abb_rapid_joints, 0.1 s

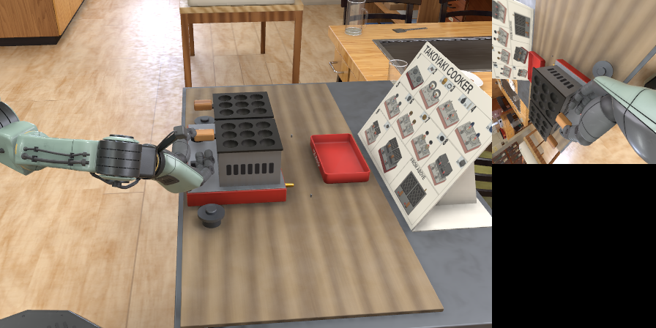R joints 58 1 102 58 -98 71, 482 -193 148, 64 77 2, 32 -25 -91, 37, tips 20 28 148, 31 85 150, 8 84 150, -14 48 80. Torso joints 705. Camera 95 -1100 719, 41 74 -53, 87 -49 0
MoveAbsJ [58.4,0.7,101.6,58.5,-97.9,70.7], vmax, fine, tool0;
g_MoveTo 37.3;
Set_thumb [19.6,28.0,148.3];
Set_index [30.5,84.6,149.7];
Set_middle [7.9,84.1,150.4];
Set_ring [-13.5,48.1,79.8];
Set_torso [705.0];

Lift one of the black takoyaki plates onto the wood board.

MoveAbsJ [57.5,0.0,102.2,58.3,-97.1,71.0], vmax, fine, tool0;
g_MoveTo 37.5;
Set_thumb [19.8,27.8,148.2];
Set_middle [7.9,83.3,149.7];
Set_ring [-13.5,48.1,79.2];
